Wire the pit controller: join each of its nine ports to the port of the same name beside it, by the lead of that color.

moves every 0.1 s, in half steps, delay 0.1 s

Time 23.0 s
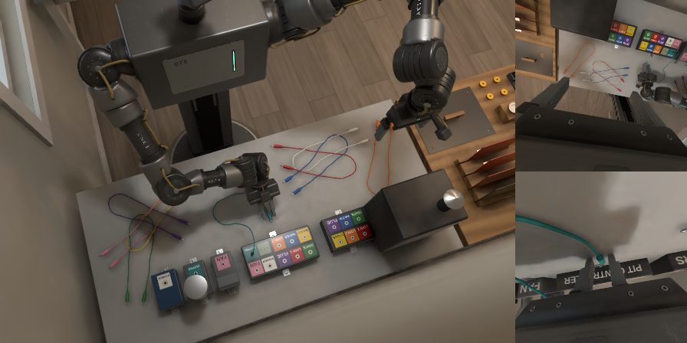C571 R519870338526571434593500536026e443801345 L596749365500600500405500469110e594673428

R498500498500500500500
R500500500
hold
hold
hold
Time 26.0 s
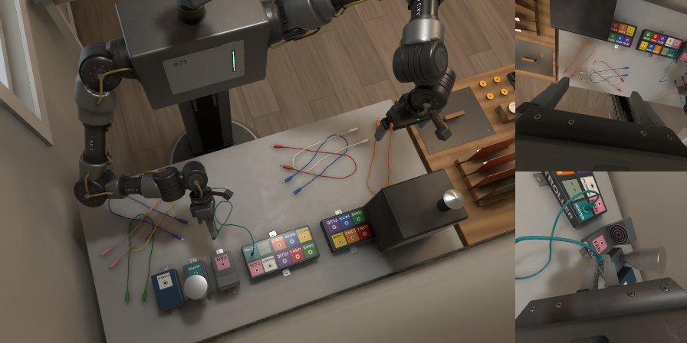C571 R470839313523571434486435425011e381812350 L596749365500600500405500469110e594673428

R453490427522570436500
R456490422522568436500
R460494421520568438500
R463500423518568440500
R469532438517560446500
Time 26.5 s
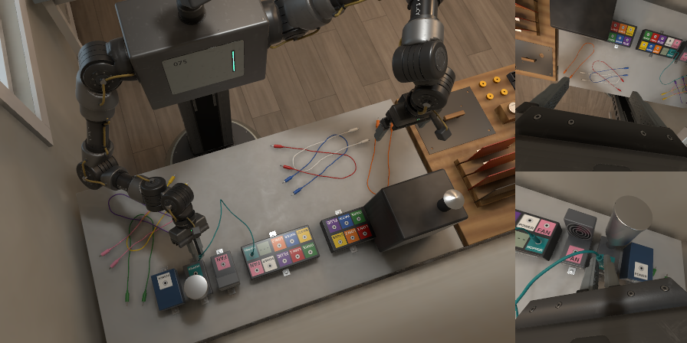C571 R459838294522571433419476447011e383824368 L596749365500600500405500469110e594673428

R479564457515548455500
R490574477509532470500
R497560492504516485500
R502536502501506496500
hold
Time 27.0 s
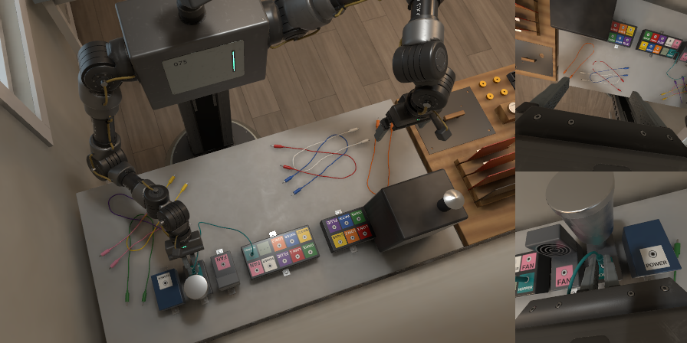C571 R456852288522571433405500469011e385827374 L596749365500600500405500469110e594673428

hold
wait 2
R500500500
hold
R500506500
R502512500500500498500
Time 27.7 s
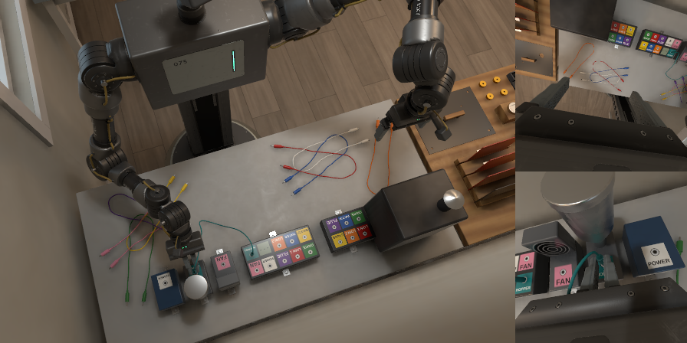C571 R456852288522571433405500469011e385827374 L596749365500600500405500469110e594673428

R502514500
R500514500
R500512500
R500512502
hold
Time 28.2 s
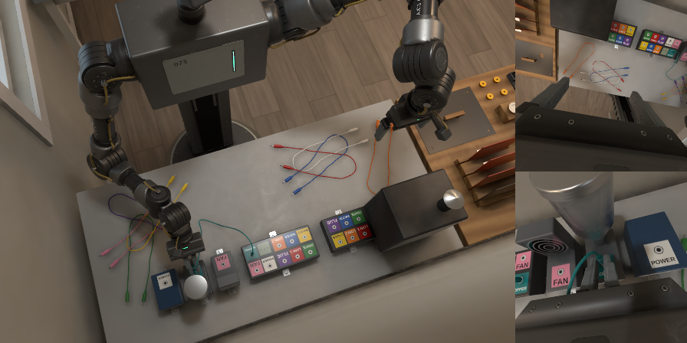C571 R456855288522570433405501469011e385827375 L596749365500600500405500469110e594673428

R500508500
hold
hold
hold
R502514500
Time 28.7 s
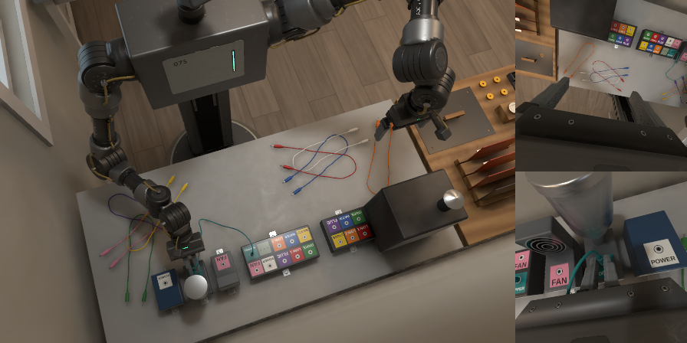C571 R456856288522570432405500469011e385827375 L596749365500600500405500469110e594673428

R500526500
R500530500
R502526500
R502526500
hold
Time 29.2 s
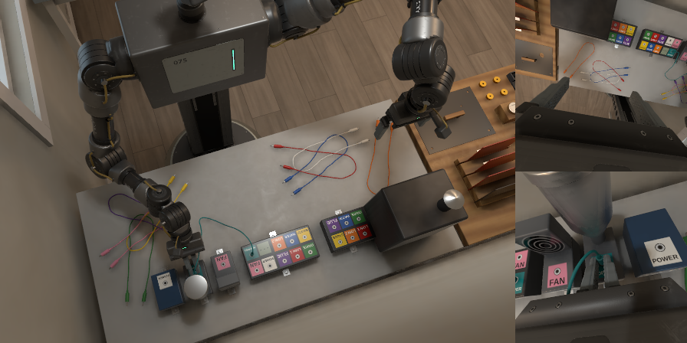C571 R456857288523569431405501470011e385827375 L596748366500600500405500469110e594673428

hold
R502512500
R502500500
R502496500
hold
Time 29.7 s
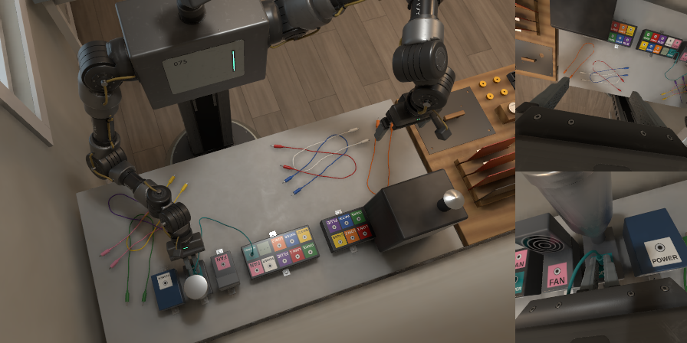C571 R456857288522571433405500469011e385827375 L596749365500600500405500469110e594674428

hold
hold
hold
R502498500500500500510
R502500500498500500515
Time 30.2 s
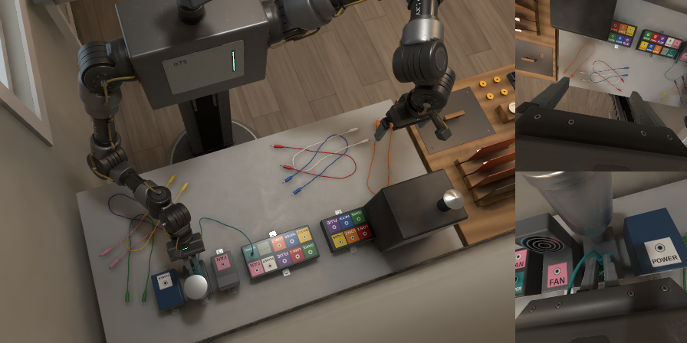C571 R456857288522571433405500469011e385827375 L596749365500600500405500469110e593673428

hold
R498502500
hold
hold
Le492492501
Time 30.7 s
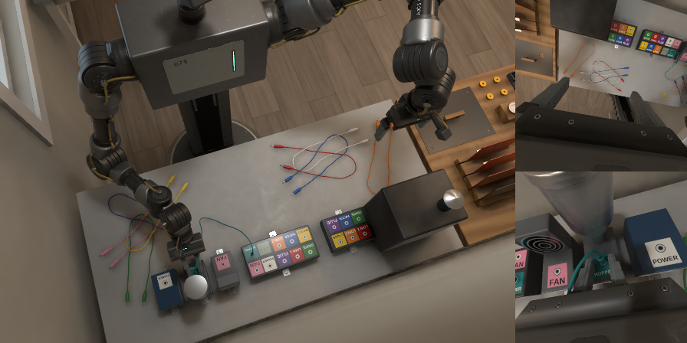C571 R456857288522570432405500469026e385827375 L596749365500600500405500469110e594673428

Le482484503
Le478478504
Re515508516
R500500500e534518535
Re553526548
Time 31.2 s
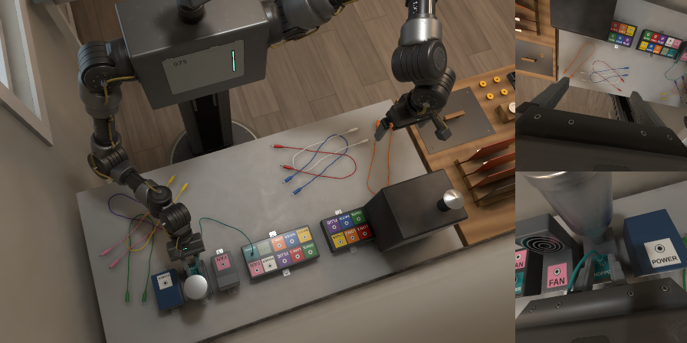C571 R456857288522570432405500469026e386828376 L596749365500600500405500469110e590670429

R502498500500500500500e559522551
Re563518548 L500500500500500500460
R496488511e539512538 L496510503493510505460
R490474526 L495522507484526511460
R484444537 L495540517472548515460
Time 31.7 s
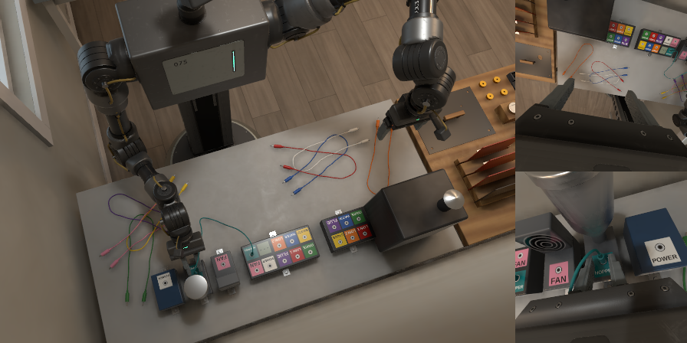C571 R456855290522571433405500469026e399833388 L596751365497600495403496477079e594673433

R483416545 L494558523462568517460
R466410550 L492568526458582515462
R439420549504500501500 L490572524457590507500
R412444541506500501500 L487570518459588499500
R396468534506500501500e588534615 L485564517460584493500
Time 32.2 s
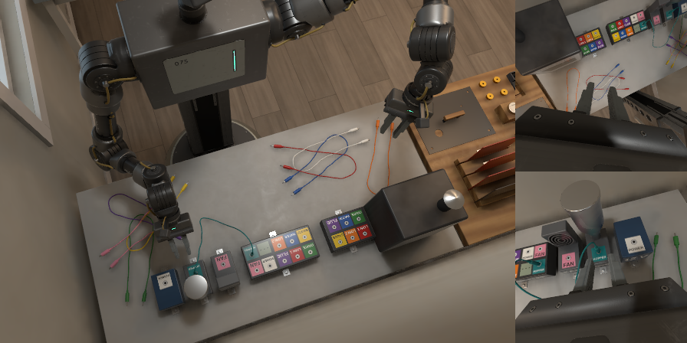C571 R444836302522572434405500469026e385831387 L594767371476593472412491546026e611695454

R384492536506502501500e645532624 L489562520462582488500
R374498537505502503500 L494566523459586485500
R374500537505502505500 L493570521458588481500
R372502534507502505500 L487570516458590477500
R385502527 L480566515457588473500
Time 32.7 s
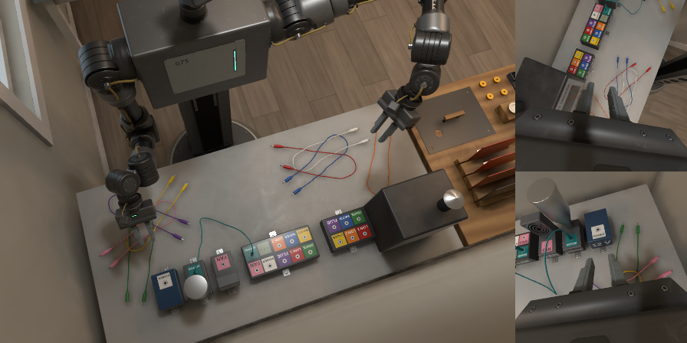C571 R415834312521575437405500469026e408835404 L592784376463585463467525591026e618716464

R412502521504502501500 L479564518455586471500
R448500515 L479568518455586471500e510582523
R479498508 L472578517453586471500e505560515
L457588509452584470500e503560504
L435594499450582468500e503604495
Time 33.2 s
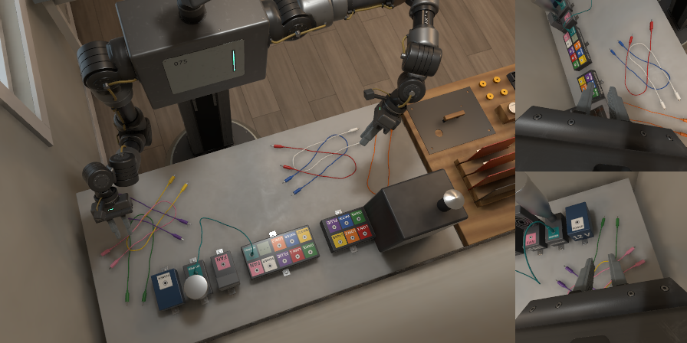C571 R403834315520576438405500469026e404835403 L584802380455580460542558570026e621735469

L418600494450582466500e497638484
L407606489448582466500e486654480
R500500500 L405608490448580466500
L403612492445580465500
L403612492445578465500
